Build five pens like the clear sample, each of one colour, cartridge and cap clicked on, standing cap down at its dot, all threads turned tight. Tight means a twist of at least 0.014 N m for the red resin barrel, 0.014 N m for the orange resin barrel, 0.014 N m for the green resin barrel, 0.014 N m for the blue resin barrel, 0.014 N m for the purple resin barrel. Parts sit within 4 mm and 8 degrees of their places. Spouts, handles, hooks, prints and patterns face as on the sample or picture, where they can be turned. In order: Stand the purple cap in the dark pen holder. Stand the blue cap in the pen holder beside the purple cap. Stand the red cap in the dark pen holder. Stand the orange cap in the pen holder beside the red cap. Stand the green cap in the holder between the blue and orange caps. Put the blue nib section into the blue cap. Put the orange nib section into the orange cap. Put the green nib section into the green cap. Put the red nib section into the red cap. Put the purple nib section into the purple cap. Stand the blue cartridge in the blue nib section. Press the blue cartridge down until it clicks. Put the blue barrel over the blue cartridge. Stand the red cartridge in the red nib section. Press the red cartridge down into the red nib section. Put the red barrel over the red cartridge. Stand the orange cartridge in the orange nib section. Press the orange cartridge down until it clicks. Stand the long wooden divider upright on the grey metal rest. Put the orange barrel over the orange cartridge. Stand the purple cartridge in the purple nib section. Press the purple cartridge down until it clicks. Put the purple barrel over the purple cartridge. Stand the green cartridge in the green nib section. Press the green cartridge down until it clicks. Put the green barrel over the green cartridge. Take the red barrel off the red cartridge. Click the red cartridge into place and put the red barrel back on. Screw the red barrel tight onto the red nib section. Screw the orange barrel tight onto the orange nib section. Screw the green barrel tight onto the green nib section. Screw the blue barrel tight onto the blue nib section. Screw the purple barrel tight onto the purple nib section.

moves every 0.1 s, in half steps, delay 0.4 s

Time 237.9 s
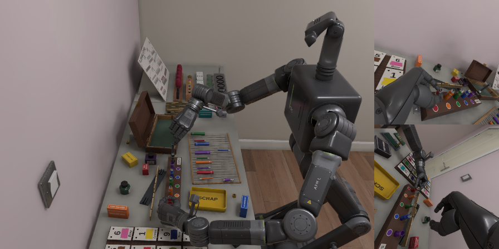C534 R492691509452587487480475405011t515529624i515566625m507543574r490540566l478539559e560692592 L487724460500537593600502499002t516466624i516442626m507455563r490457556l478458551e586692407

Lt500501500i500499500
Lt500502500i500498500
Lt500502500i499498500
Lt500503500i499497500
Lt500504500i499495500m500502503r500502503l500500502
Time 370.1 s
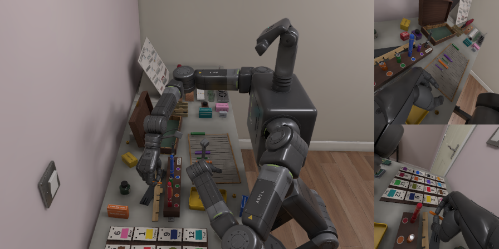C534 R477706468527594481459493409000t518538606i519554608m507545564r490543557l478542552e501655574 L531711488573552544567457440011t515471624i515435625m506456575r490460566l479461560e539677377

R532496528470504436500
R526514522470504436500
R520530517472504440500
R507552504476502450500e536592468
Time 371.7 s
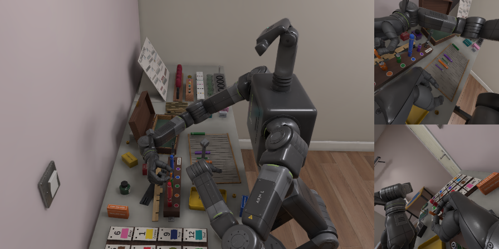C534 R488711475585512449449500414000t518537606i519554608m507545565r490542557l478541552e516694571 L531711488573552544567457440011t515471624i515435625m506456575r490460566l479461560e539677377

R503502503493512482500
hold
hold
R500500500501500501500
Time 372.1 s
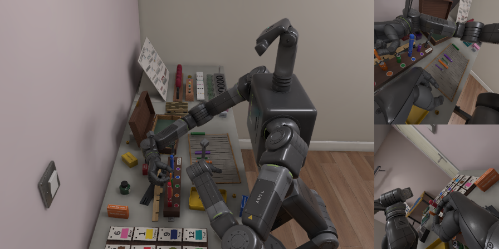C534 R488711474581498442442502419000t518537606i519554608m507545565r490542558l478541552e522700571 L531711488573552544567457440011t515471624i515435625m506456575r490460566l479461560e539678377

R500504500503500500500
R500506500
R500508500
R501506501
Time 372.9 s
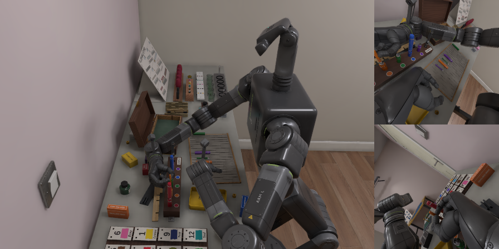C534 R488713474579493439439505421000t518537606i519554608m507545565r490542558l478541552e524702571 L531711488573552544567457440011t515471624i515435625m506456575r490460566l479461560e539677377

R501506501
R501506501t501504498
Rt501505498i501495497m500500499r500501499
Rt500506497i501494496l501501499
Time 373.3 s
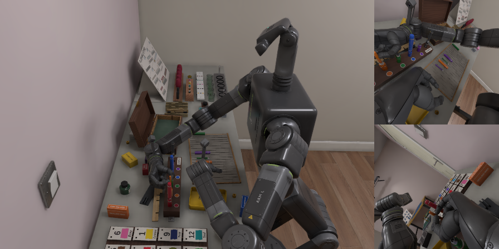C534 R488714474579493439439505421000t518537606i519554608m507545565r490542558l478541552e524702570 L531711488573552544567457440011t515471624i515435625m506456575r490460566l479461560e539677377

Rt500507497
Rt500508496i501493495m500500499
Rt500504498i501496498
R502500504t500499500i501500500m500500501l500499501
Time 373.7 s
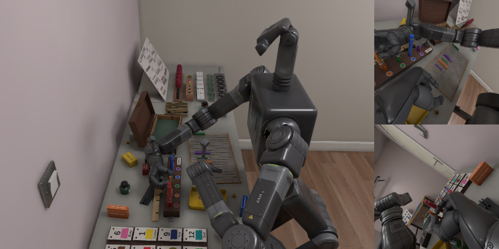C534 R488715474579493439439505421000t519537606i519554608m507545564r490542557l478541552e524703570 L531711488573552544567457440011t515471624i515435625m506456575r490460566l479461560e539677377

Ri500501500m500500501
Rt500498500i500502500
R501496501t500497500i499503500
R499492501t500494500i499508500m500499504r500500503l500499502
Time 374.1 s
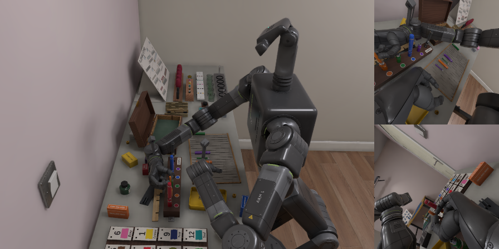C534 R488715474579493439439505421000t519537606i519554608m507545563r490543557l479542551e524703570 L531711488573552544567457440011t515471624i515435625m506456575r490460566l479461560e539677377

R496486504t499496500m500499507r500500504l501498503
R493478507i499505500m500499507r500499504l501499505
R490466510i499502500m500500506
R486454514r500497504l500500503
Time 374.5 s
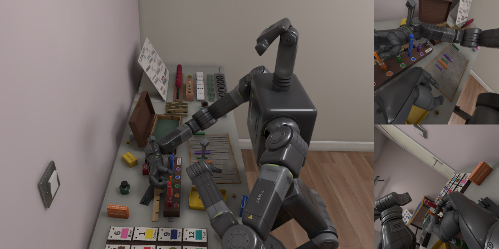C534 R488715474579493439439505421001t519535606i519556608m507545564r490543557l478541552e524703570 L531711488573552544567457440011t515471624i515435625m506456575r490460566l479461560e539677377

R486456514
R493474510r500498503l500500502
Rm499500501r500500502
hold
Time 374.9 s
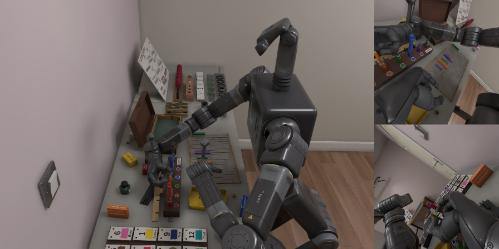C534 R486710475579493439439505421007t518531606i518562608m507543572r490542561l479539557e523701572 L531711488573552544567457440011t515471624i515435625m506456575r490460566l479461560e539677377

Rr500501501
R501496501500498503500
R501488501503498508500
R503476503507496518500e482474516
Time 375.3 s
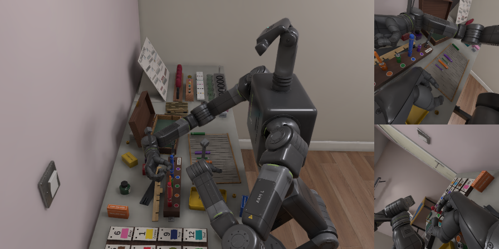C534 R485706477579493439439505421007t518531606i518563608m506543574r490540565l478539559e522699573 L531711488573552544567457440011t515471624i515435625m506456575r490460566l479461560e539677377

R507472504513492532500
R509472505518488545500
R510476504522486555500
R510478504525484557500
R510482504525484560500
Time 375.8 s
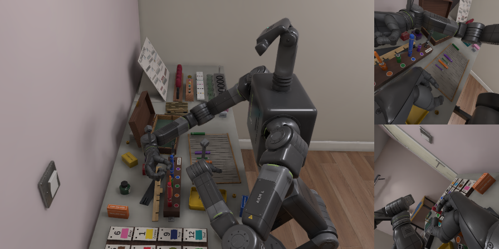C534 R485703477580501440440503420007t518531606i518563608m506543574r490540566l478539559e519695575 L531711488573552544567457440011t515471624i515435625m506456575r490460566l479461560e539677377

R513484504524484559500e472440520
R516488504524484559500e475440520
R516490504524486559500e476440519
R517494502524486559500
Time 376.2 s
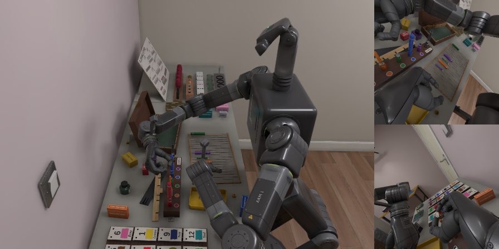C534 R487701478578539451449495414007t518531606i518563608m506543574r490540566l478539559e513685579 L531711488573552544567457440011t515471624i515435625m506456575r490460566l479461560e539677377

R517496502524486559500
R517498502524484559500
R518502501524484559500
R520508502525484557500
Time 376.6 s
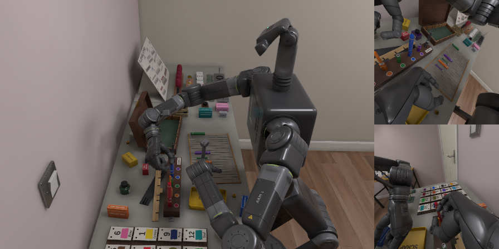C534 R488700479559574468461491408007t518531606i518563608m506543574r490540566l478539559e509674583 L531711488573552544567457440011t515471624i515435625m506456575r490460566l479461560e539678377

R520512502522486555500
R514516503516488544500
R510520501512492531500e494482494
R506516503507496515500
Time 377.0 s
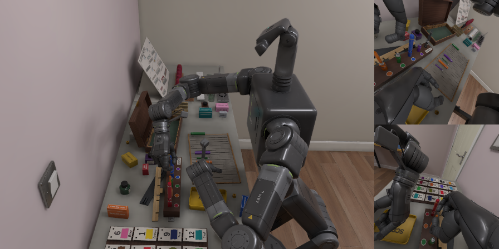C534 R490702480527595487474494404007t518531606i518563608m506543574r490540566l478539559e506664583 L531711488573552544567457440011t515471624i515435625m506456575r490460566l479461560e539678377

hold
hold
R501498501500500500500
hold
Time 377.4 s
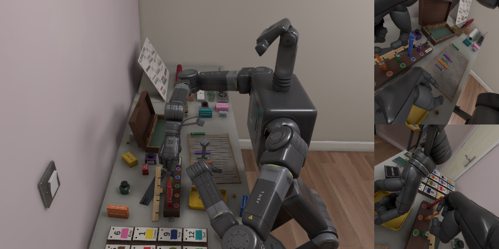C534 R491706481501600499482499402007t518531606i518563608m506543574r490540566l478539559e504660582 L531711488573552544567457440011t515471624i515435625m506456575r490460566l479461560e539677377

R500506503
R499524504
R499532504
R499528501
R499518501
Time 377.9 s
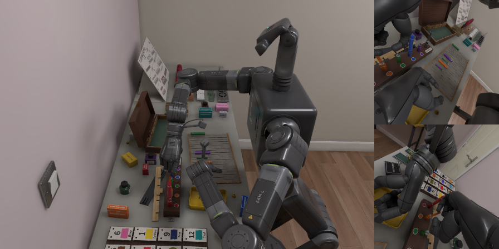C534 R491706481500600500483500402007t518531606i518563608m506543574r490540566l478539559e504660582 L531711488573552544567457440011t515471624i515435625m506456575r490460566l479461560e539677377

R501514501
R501512501
R501512501
R501514501
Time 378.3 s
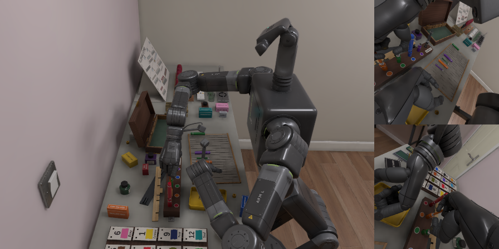C534 R491712481500600500483500402007t518531606i518563608m506543574r490540566l478539559e505663582 L531711488573552544567457440011t515471624i515435625m506456575r490460566l479461560e539677377

R502520504
R502524504
R502530507m501500502
R502534507
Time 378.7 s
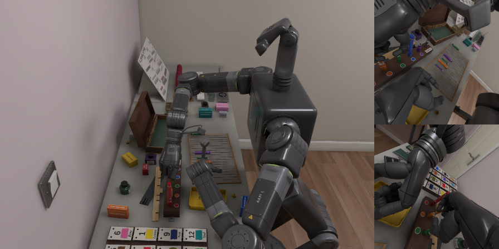C534 R491714481499600499483499402007t518531606i518563608m506543574r490540566l478539559e505665582 L531711488573552544567457440011t515471624i515435625m506456575r490460566l479461560e539677377

R500538508
R500538508m500500503
hold
Rm499500504
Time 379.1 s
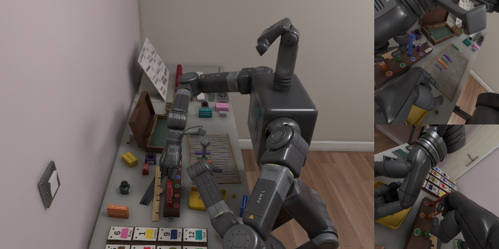C534 R491714480498600497483497402007t518531606i518563608m506543572r490540566l478539559e506666582 L532711488573552544567457440011t515471624i515435625m506456575r490460566l479461560e539677377

Rm499500505
hold
R502534510
R502520510m500501505
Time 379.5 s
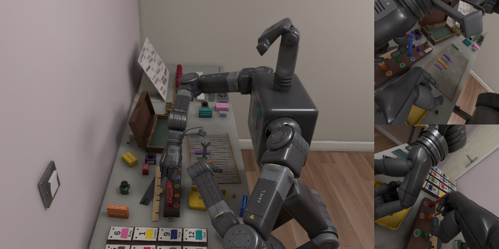C534 R491715480497600496483495402007t518531606i518563608m507543572r490540566l478539559e506666583 L532711488573552544567457440011t515471624i515435625m506456575r490460566l479461560e539677377

R502500510m500501506
R502468507
R503442503
R504446498m500500499
R504474501m500500497
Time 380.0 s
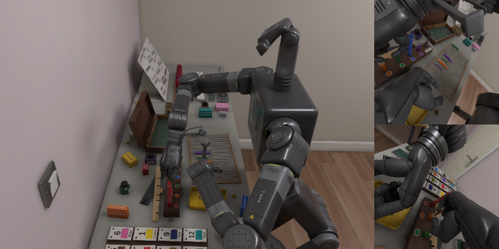C534 R491714480498600498483497402007t518531606i518563608m506543575r490540566l478539559e506666583 L531711488573552544567457440011t515471624i515435625m506456575r490460566l479461560e539678377

R503494503
Rm500500498
hold
R501488501m500500499e497486500
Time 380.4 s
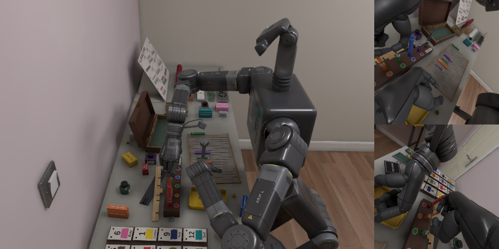C534 R491706481500600500483500402007t518531606i518563608m506544577r490540566l478539559e505661582 L531711488573552544567457440011t515471624i515435625m506456575r490460566l479461560e539677377

R501472501
R501454501
R501448501
R503456503
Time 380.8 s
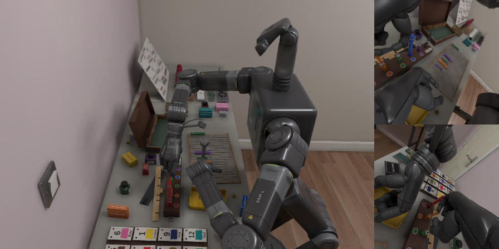C534 R491706481500600500483500402007t518531606i518563608m506544575r490540566l478539559e504660582 L531711488573552544567457440011t515471624i515435625m506456575r490460566l479461560e539677377

hold
hold
R501500501
hold
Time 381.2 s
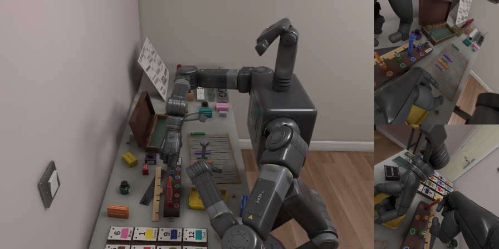C534 R491697481500600500483500402007t518531606i518563608m506544574r490540566l478539559e503655582 L531711488573552544567457440011t515471624i515435625m506456575r490460566l479461560e539677377

hold
Rt500497505i499504506
Rt500486514i497517515
Rt501469518i497533517
Rt499463512i499537509
Rt498471504
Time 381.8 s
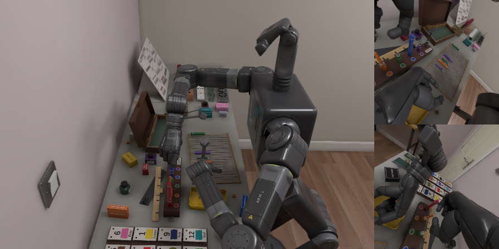C534 R491696481500600500483500402008t518531607i518563609m506544574r490540566l478539559e503655582 L531711488573552544567457440011t515471624i515435625m506456575r490460566l479461560e539677377

Rt497484499i501511498
hold
hold
R502490507501498501500t499501501i500498501 Lt500503500i500497500
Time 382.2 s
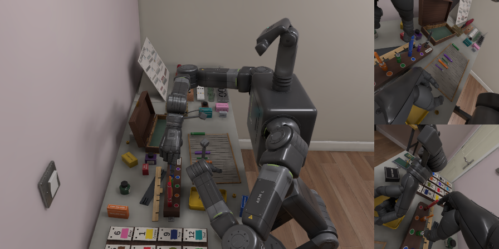C534 R491696481500600500483500402064t517494625i515602625m506544574r490540566l478539559e503655582 L531711488573552544567457440011t515471624i515435625m506456575r490460566l479461560e539677377

R499482513503496503500t500507501i500493501 Lt500504500i500496500
R496474527507492504500t500513501i500488501
R494474538511490505500t500512501i500488501 L501496501
R490472554517484508500t500510501i500489500 L500480503
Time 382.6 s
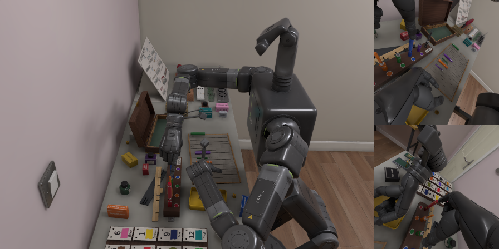C534 R491696481500600500483500401071t515488623i515604624m506544574r490540566l478539559e503655582 L531711488573552544567457440011t515472624i515434625m506456575r490460566l479461560e539677377

R489470564520480511500t500505499i500489500 L497460503499500501500
R487470571521478512500t500503498i500490500 L490428504497498503500
R487474574523478511500t500507499i500489500 L480404506494494506500
R486476575524478512500t500510500i500489500e513464527 L462394511489492509500
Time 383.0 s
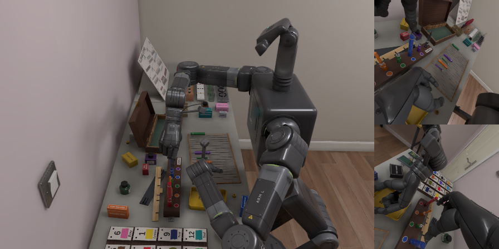C534 R490691488496600507490507401050t515502626i515590626m506544574r490540566l478539559e504650585 L531710488573552544567457440017t515475624i515431625m506456575r490460566l479461560e539677377

R486478575524478512500t500511500i500488500e515466528 L445398514483488512500
R487480574523478511500t500511500i500487500e516470527 L425412520479484516500
R487482574523478511500t500510500i500494500 L410430522475480520500
R487482574524476512500t500510500i500493500 L399456525471478525500
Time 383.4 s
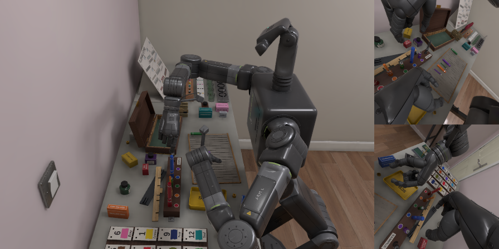C534 R486686503485597521504521402036t515509624i515576626m506544574r490540566l478539559e507643591 L527694488569557545571457444017t515475624i515431625m506456575r490460566l479461560e532671378

R486482575524476512500t500510500 L392480526469476526500
R486484575524478512500t500502500i500497499 L393508525469476526500
R487486577524478512500t500505499i501493498m500500499r500500499 L396530525469476526500e452474562
R489488575524476512500t500502500i500500499m500499500r500500501 L403554523471478525500e460488559
